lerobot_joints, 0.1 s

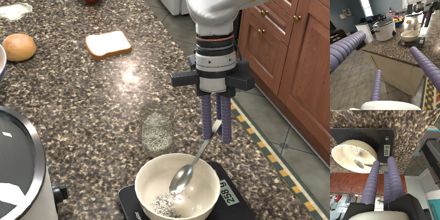R joints 145 14 -33 90 52 -79 15, 567 -461 131, 4 33 -94, -67 -69 -27, 24. L joints 101 61 75 127 -2 12 87, 609 33 229, 57 -81 -12, -82 -57 0, 116. Torso joints 734. Camera 902 76 735, -29 -69 -66, -92 38 1
{"right_j1.pos": 144.6, "right_j2.pos": 13.9, "right_j3.pos": -33.2, "right_j4.pos": 89.8, "right_j5.pos": 51.7, "right_j6.pos": -79.1, "right_j7.pos": 14.9, "right_grip.pos": 21, "left_j1.pos": 101.2, "left_j2.pos": 60.9, "left_j3.pos": 74.7, "left_j4.pos": 127.0, "left_j5.pos": -1.6, "left_j6.pos": 11.7, "left_j7.pos": 87.3, "left_grip.pos": 100, "t1.pos": 733.6}

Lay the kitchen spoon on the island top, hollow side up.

{"right_j1.pos": 149.1, "right_j2.pos": 15.6, "right_j3.pos": -34.3, "right_j4.pos": 97.5, "right_j5.pos": 51.8, "right_j6.pos": -65.0, "right_j7.pos": -4.8, "right_grip.pos": 0, "left_j1.pos": 101.5, "left_j2.pos": 60.8, "left_j3.pos": 74.5, "left_j4.pos": 127.0, "left_j5.pos": -1.5, "left_j6.pos": 11.8, "left_j7.pos": 87.3, "left_grip.pos": 100, "t1.pos": 732.6}
